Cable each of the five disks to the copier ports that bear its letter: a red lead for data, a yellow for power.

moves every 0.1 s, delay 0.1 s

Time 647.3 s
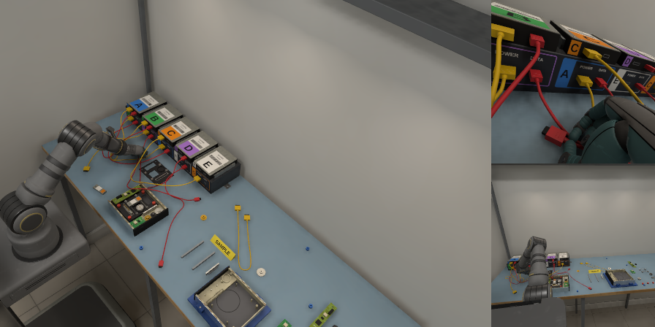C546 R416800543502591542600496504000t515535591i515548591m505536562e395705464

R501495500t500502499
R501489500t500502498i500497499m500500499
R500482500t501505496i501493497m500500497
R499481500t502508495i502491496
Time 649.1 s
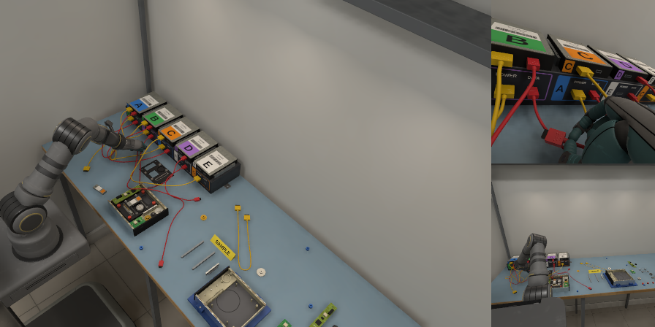C546 R416791543502591542600496504000t515535591i515547592m505538553e393700460

R507461483502505501500
R514464477503509501500
R520469472504513502500
R524478469506517503500
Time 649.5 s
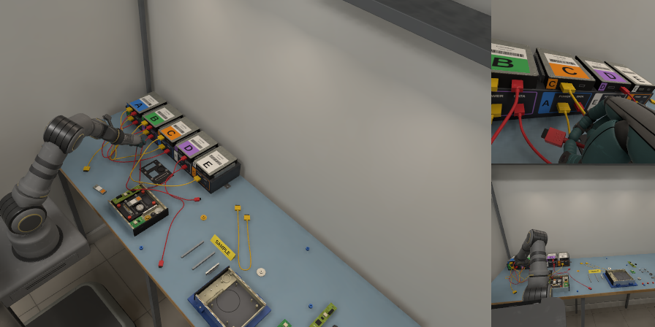C546 R417780539503590543600497500000t515535591i515547592m505538553e391692454

R527487470507521503500
R527495473509526503500
R526502478510528503500e506503500
R524507487510529503500
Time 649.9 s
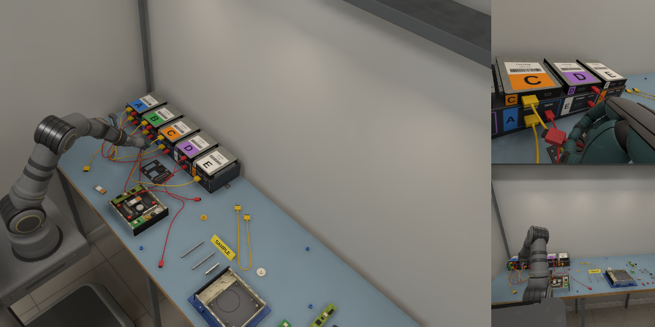C546 R425775530509587548598500481000t515535591i515547592m505538553e389688448

R523511496509526502500
R523511507508521502500
R524511517506516501500
R526509524
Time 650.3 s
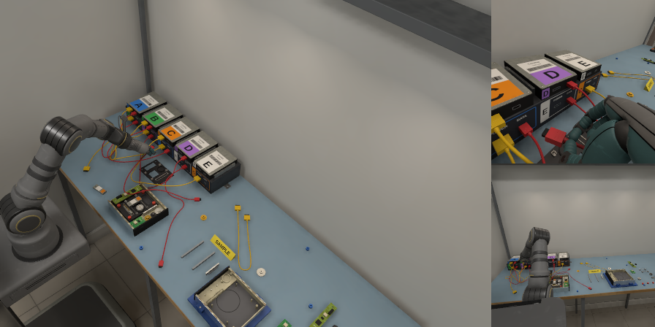C546 R432777528521582552589506455000t515535591i515547592m505538553e392691451

R525507527
R521505524
R516502518
hold
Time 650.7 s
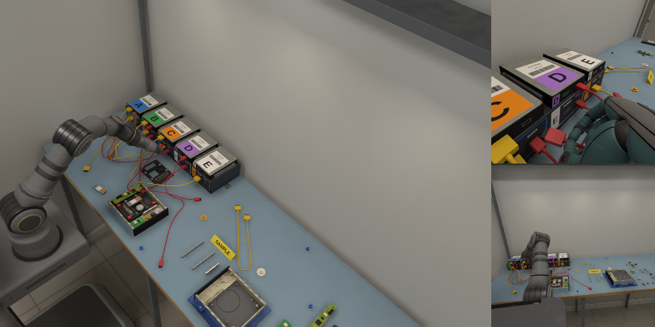C546 R439779535525581553585508448000t515535591i515547592m505538553e396699457

hold
R502500501
hold
hold
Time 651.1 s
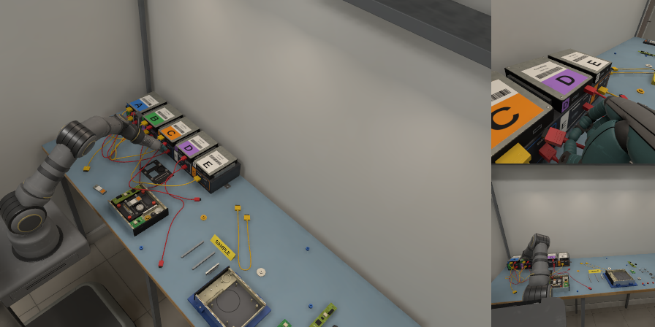C546 R442780538525581553585508448000t515535591i515547592m505538553e397701458

R501500501
R501500502
R500500503
R500500503
R500500502
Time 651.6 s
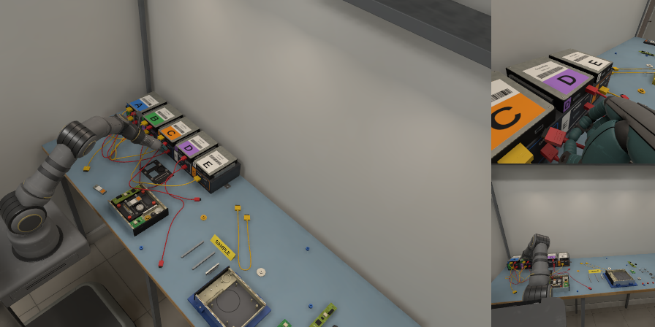C546 R442780538525581553585508448000t515535591i515547592m505538553e397701459

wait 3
R501500500
R502500500
R503500501
R503500501
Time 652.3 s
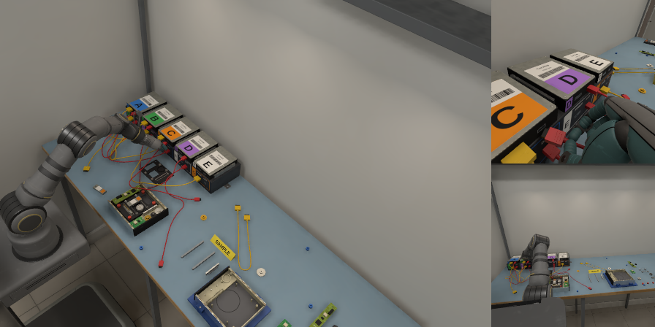C546 R442780539525581553585508448000t515535591i515547592m505538553e397702459

R504500502
R504500502500501500500
R504499502
R503499502500503500500
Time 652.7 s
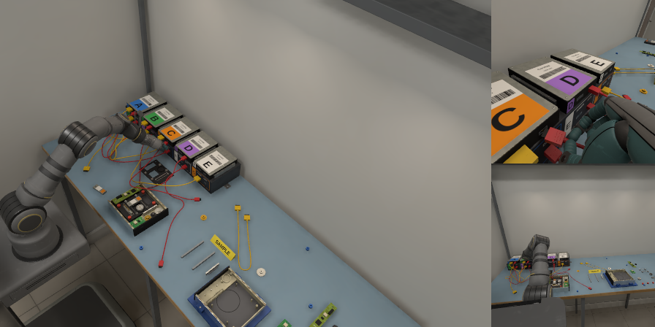C546 R443780540525581553585508448000t515535591i515547592m505538553e398702460

R501499501500509500500
R500499501500515500500
R498499502500521500500
R497499503500524500500
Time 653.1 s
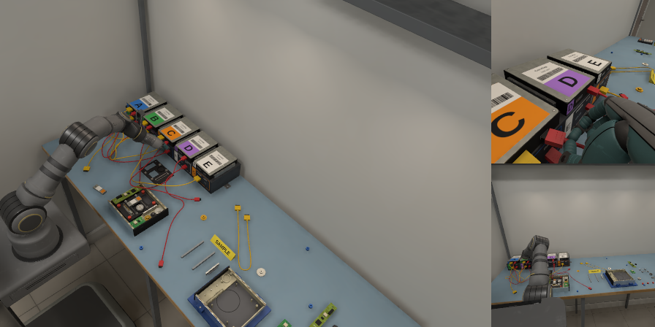C546 R443780540529581551581508442000t515535591i515547592m505538553e397704461

R496499504500524500500
R496499505500522500500
R497500506499516500500
R499500506
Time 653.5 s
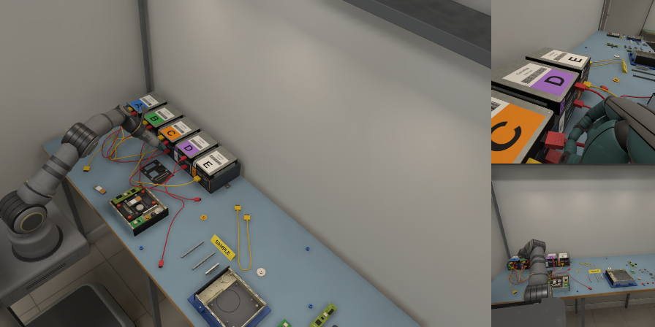C546 R443780541540581543565508424000t515535591i515547592m505538553e395711468

R501500506499503501500
hold
hold
R503500503500499500500
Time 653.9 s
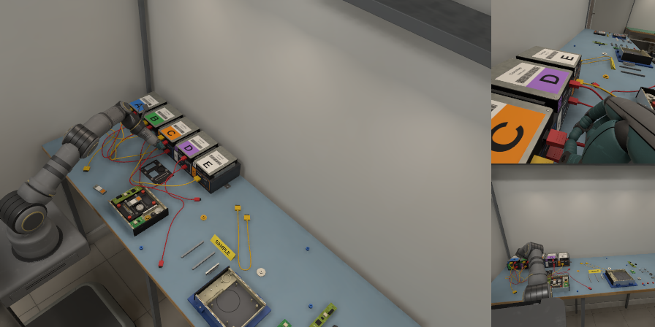C546 R442780542543582539559508419000t514535591i515547591m505538553e394715471

hold
hold
hold
hold
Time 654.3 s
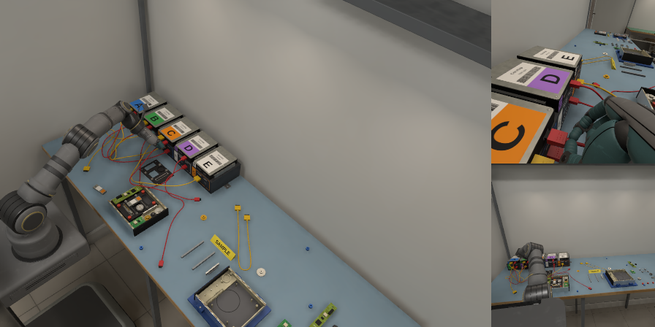C546 R442780542542582539559508420000t514536590i515547591m505538553e394715471

hold
R504500502500496500500t502511493i502489494
R504500502500493499500t502513492i502488493
R505500503500489499500t502513492i502488493
R506500503500487498500
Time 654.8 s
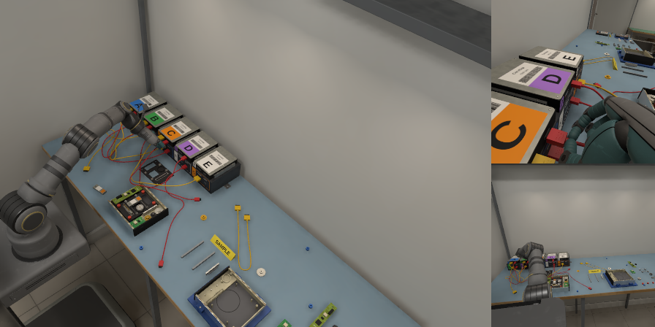C546 R442780542542582540561508421000t515536590i517547591m505538553e394714470

R506500503500489499500
R507500503
hold
R505500503500498500500
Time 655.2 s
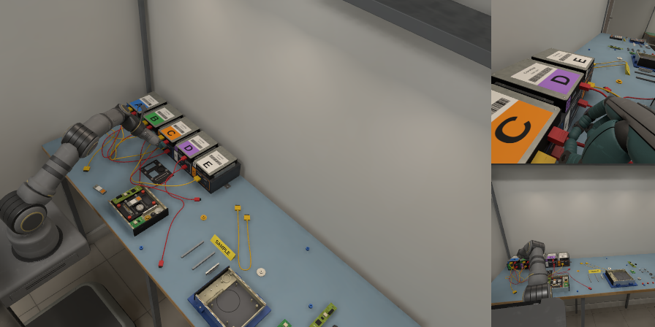C546 R442780543538581544569507428000t515536590i516547591m505538553e395711468

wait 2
R503500502
R502500501
Rt501507495i501492495m500499502
R502500500t500498499i500499499m500500505
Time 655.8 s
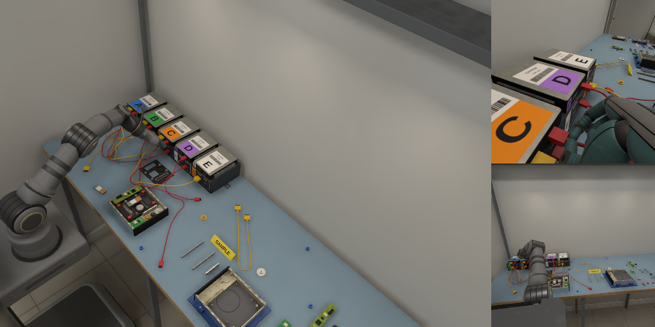C546 R443780543538581545570507429000t515536590i516547591m505538553e395711468

Rt500491500i499504500m500498507
R501499500t500491501i499505501m500498505
R499495498t500492501i499506501m500499504
R496489495
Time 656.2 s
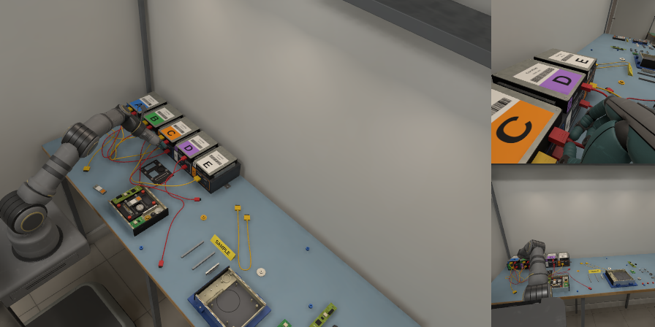C546 R443780543538581545570507429001t514530590i515550591m505536559e395711468

R493478491
R489468487t500498500i500502500m500501501
R487462485i500501500m500501501
R486462486
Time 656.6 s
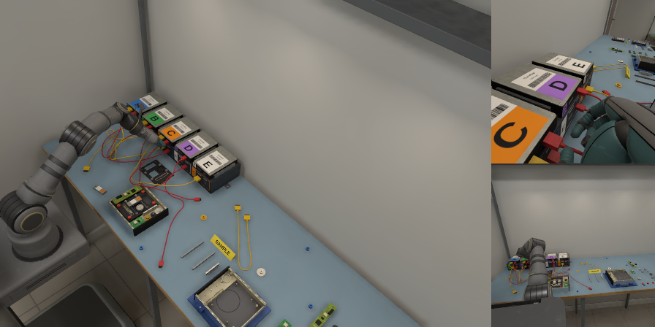C546 R441775541538581545570506429007t514525590i515554592m505536561e395706465

R489469488
R492477491
hold
R498493497
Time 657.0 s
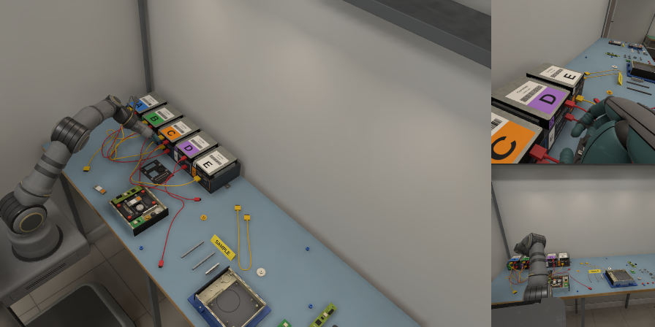C546 R437765537538581545571506429009t514524590i515555592m505537562e392699460

hold
hold
hold
R504500494499501500500
R509502487499503500500
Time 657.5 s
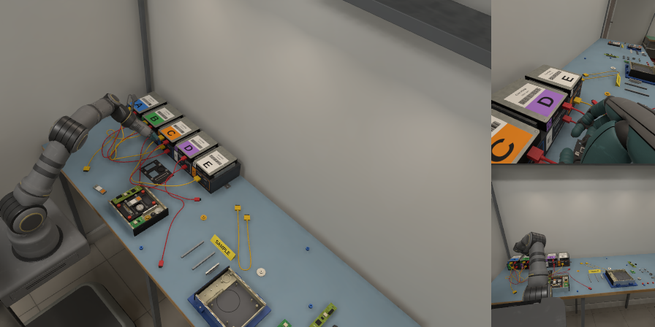C546 R436763537538581545570506429009t514524590i515555592m505537562e392698460

R518505473497507500500
R526507460497512500500
R535510446495515501500
R541512437495518501500
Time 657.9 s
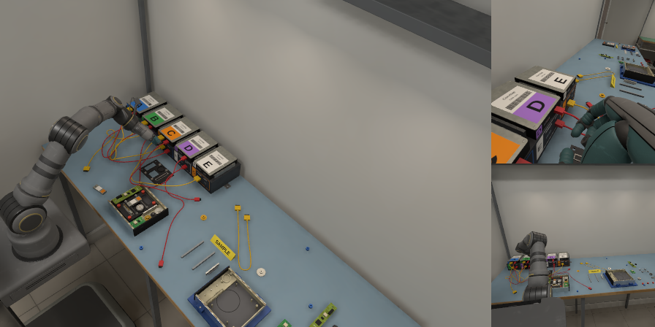C546 R440764531540582541567505426009t514524590i515555592m505537562e393697458

R544513431494520502500
R546514429494520502500
R545515430493520502500
R544518433494519502500
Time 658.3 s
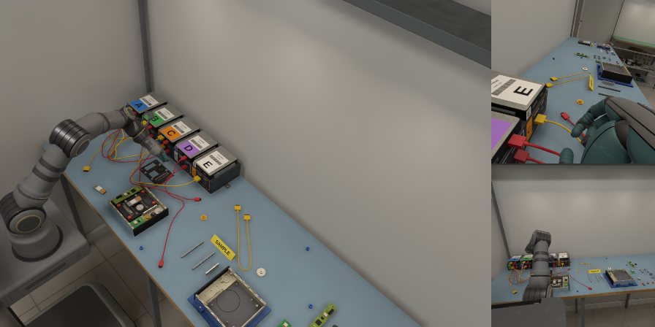C546 R453768511545584529551502414009t514524590i515555592m505537562e396695452

R540524441494517502500
R536530451496514502500
R530535464497510502500
R524537475498507501500
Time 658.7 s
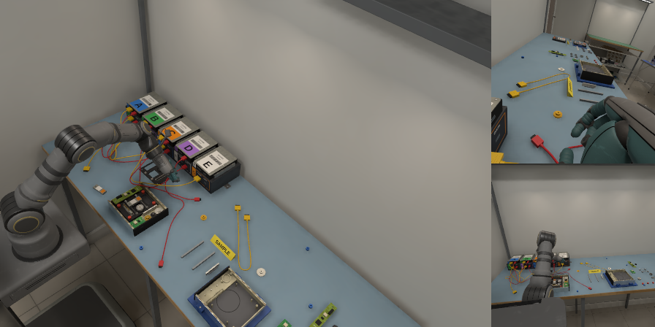C546 R465775492548587515535497406009t514524590i515555592m505537562e401697449

R517533485
R511526493
R505516497
hold
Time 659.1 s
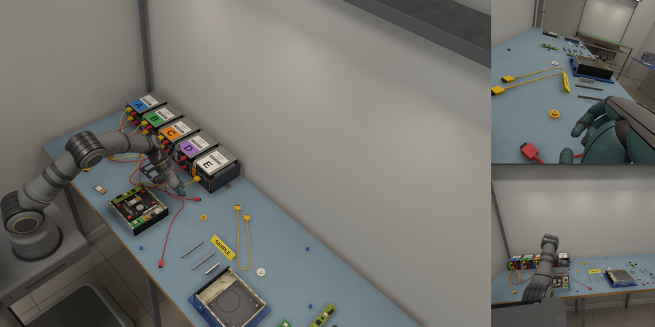C546 R472786485547587510529496404009t514524590i515555592m505537562e407703450

hold
hold
hold
R504504501500501500500t500503500i500497500
R508510502500503500500t500501500i500499500
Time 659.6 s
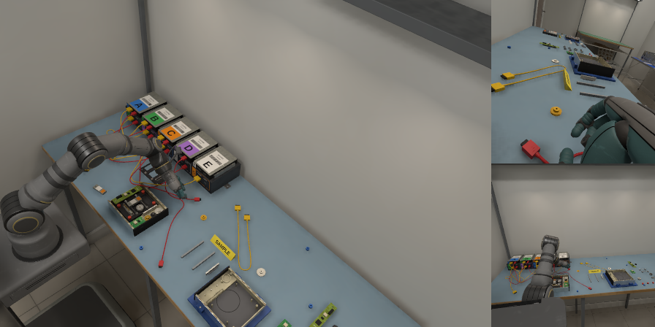C546 R472787485548587510529496404009t514524590i515555592m505537562e407704450

R515520505500505500500t501504499i501496499m500500499
R520529506500506500500t500503500i500496500m500500501
R520531506500505500500t500501499i500498499m499500500
R515529505500504500500t500499500i500499500m500500501
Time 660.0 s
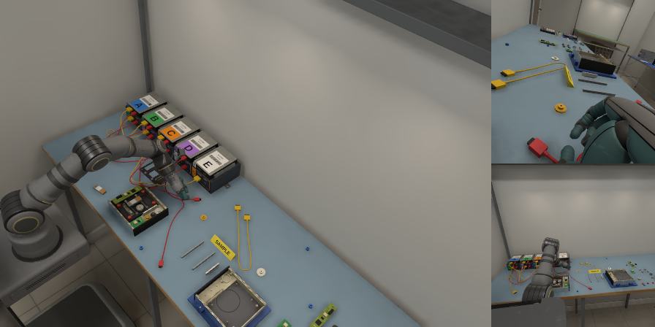C546 R475792486548587508525496403004t515528590i515551591m505537562e409709453

R509522503t500498500i500499500
R504515501t500502499i500496499m500500499
R502508500t500500501i500499500m500501500
Rt500503499i500498499m500500499
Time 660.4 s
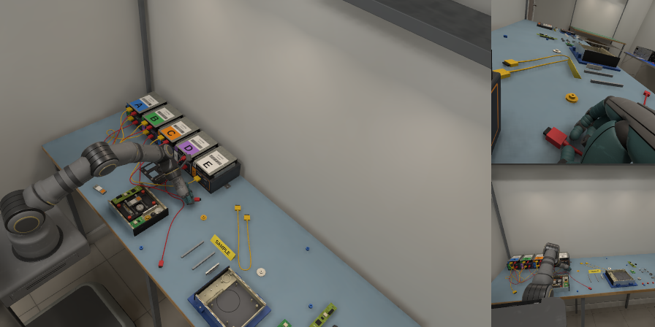C546 R479799488548587507522495402003t515527590i515549591m505536562e412718456

Rt501506499i501495498m500500497
Ri501495498
Rt500506498i501495498m500500497
Rt500505498i501496498m500500497
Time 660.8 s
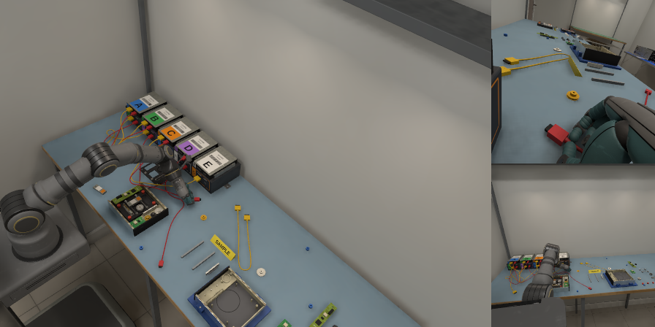C546 R479800488548587507522496402000t516532589i516545590m505537559e412718456

hold
Rt500505498i501495498m500500497
R500498499
R500494499t500505498m500500498
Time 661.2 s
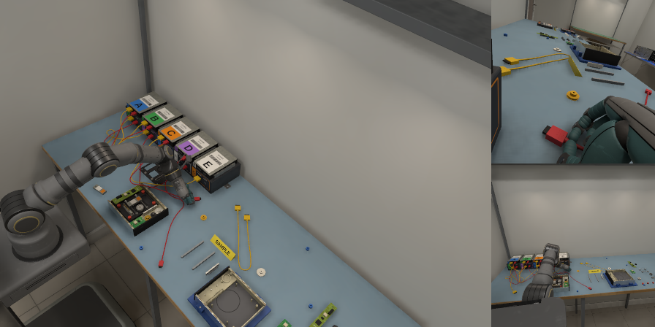C546 R479800488548587507522496402000t516533589i517545590m505537556e412718456

R501488499t500506498i500495498m500500498
R501482500t500504499i500496499
R500481500t500502500i500498500m500501499
R500483500
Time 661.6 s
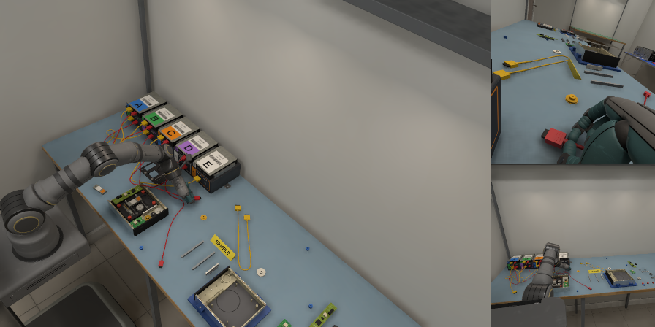C546 R479798488548587507522496402000t515533590i516545591m505537554e412717455

Rt500503499i500497499m500500501
hold
hold
hold
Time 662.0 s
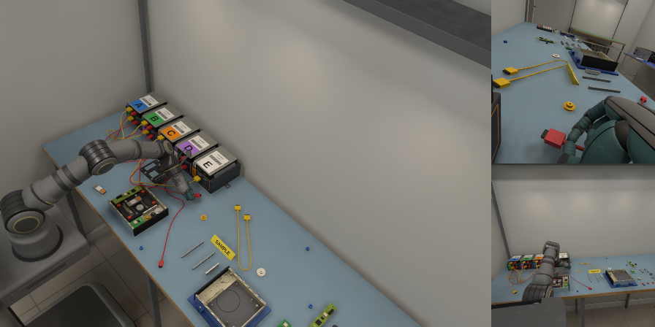C546 R479794488548587507522496402000t515532590i516545592m505537554e411714454

hold
R500498500500497500500
R500496499500494499500
R500494498501487498500
R500492498502480498500
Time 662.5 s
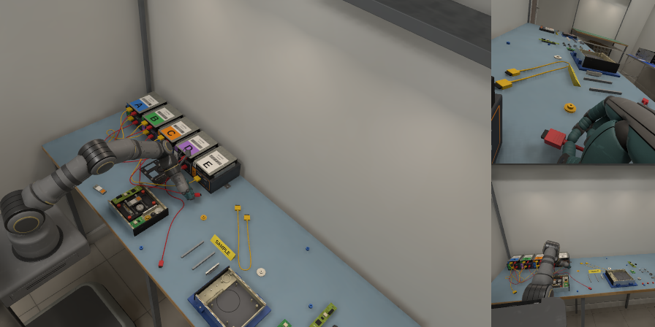C546 R479793488548587508525495403000t515532590i516545592m505537554e411713454

R500491497504471497500
R500492496505464496500e490463471
R500494496506459496500e489464468
R500496497506457497500e491470469
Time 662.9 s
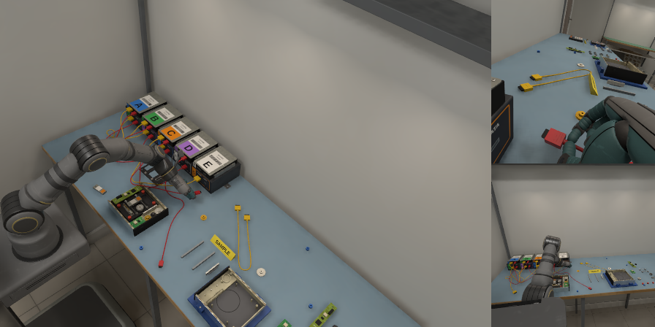C546 R480791487547585525551497414000t515532590i516545592m505537554e409704449

R502499501506460498500t500504498i501496498
R505501505505465499500t500505497i501495497m500501499
R510504511504473500500t500506497
R514505515502480500500t500507497i501494497
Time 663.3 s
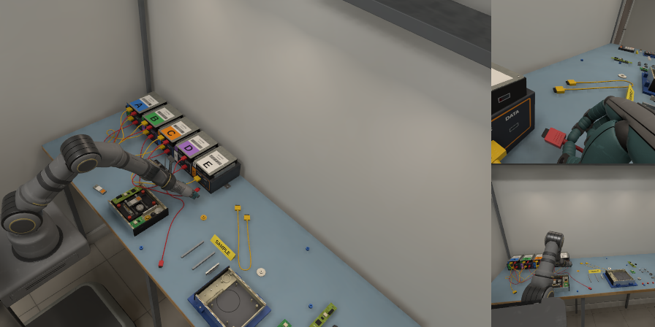C546 R480790489534581547581499441000t515532590i516545592m505537554e406697440

R515504516502488500500t500504498i501496498m500500499
R513503514i501497498
R508501510m500500501
hold
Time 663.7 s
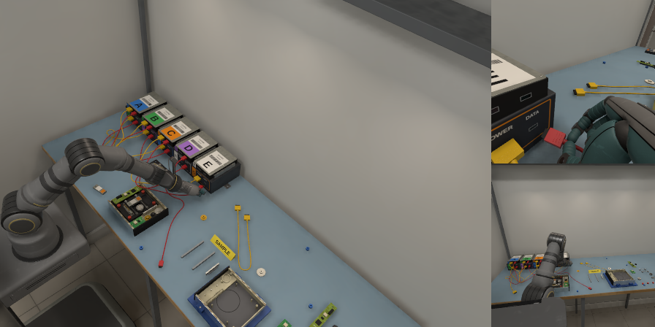C546 R484791493527581552588501453000t515532590i516545592m505538553e409699439

R502500502
hold
hold
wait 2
R500500501
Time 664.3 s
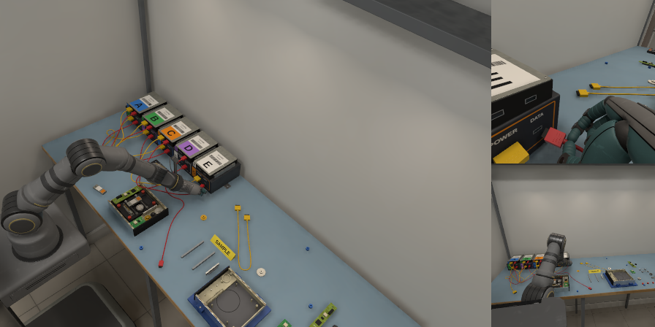C546 R485791494527580553588501453000t515533590i516545592m505538554e410700440

R500501502
R500502503500499500500
R499502503
hold
hold
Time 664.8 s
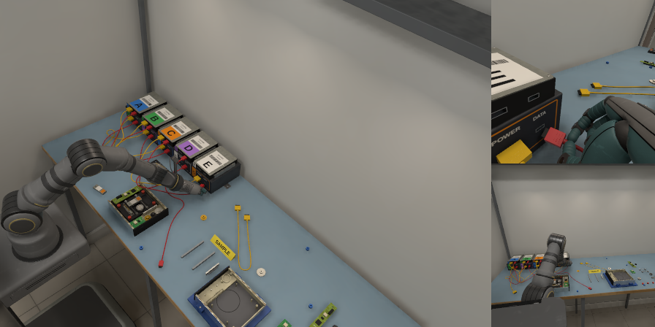C546 R485792495527580553589501454000t515533590i516545592m505538554e410700440

R500500501
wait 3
R501499500
hold
R502499501
R503499502
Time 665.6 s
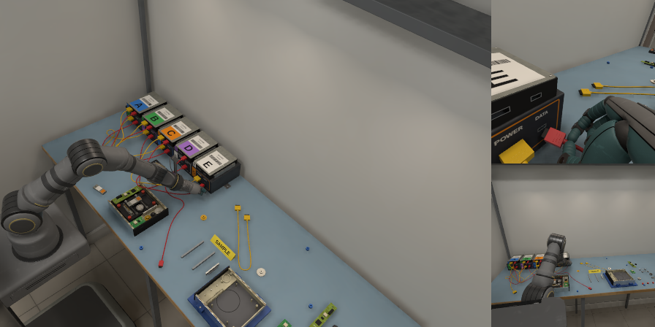C546 R485792495527580553589501454000t515533590i516545592m505538554e410700440

R504499503
R504499503
R503499502500501500500
R502499502500503500500
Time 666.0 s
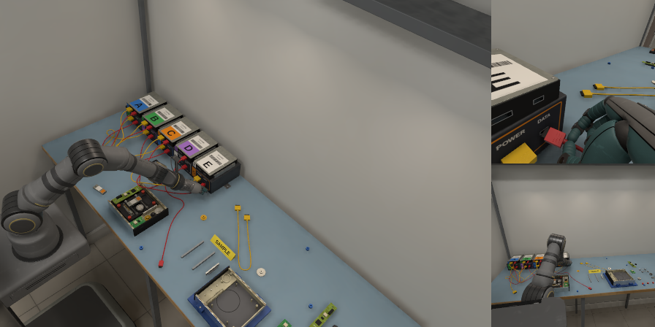C546 R486792496527580553589501454000t515533590i516545592m505538554e410701441

R501499501500508500500
R500499501500514500500
R498499502500520500500
R497499503500523500500
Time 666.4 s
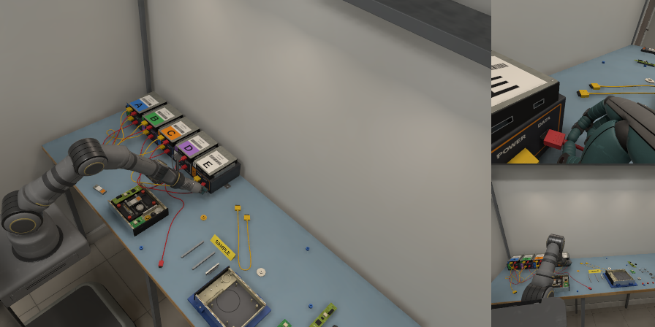C546 R486791496533580550583501444000t515533590i516545591m505538554e410702443

R495500504499523500500
R495500506499521500500t500504498i500496498
R495500507t500505498i500495498
R497500507500508500500t501506497i501494497m500500499
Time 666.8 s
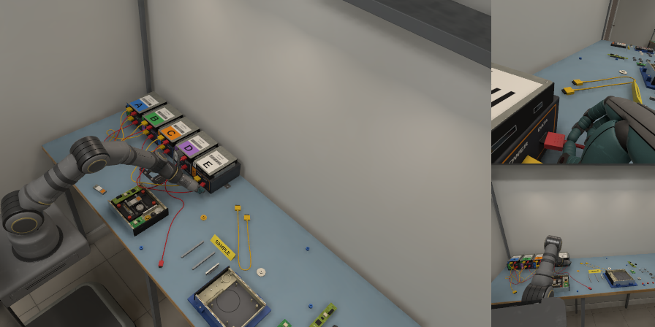C546 R485791497542580542570500429000t515533590i516545591m505538554e409704447

R499500507t501507497
R500500506500500500500t501507496i502493496
Rt501507496i501492496
hold
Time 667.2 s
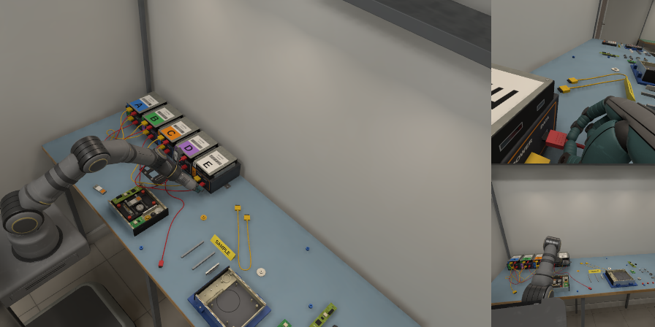C546 R484791498544580540567500425000t515534590i518545591m505538553e409705449

hold
Rm500500499
hold
hold
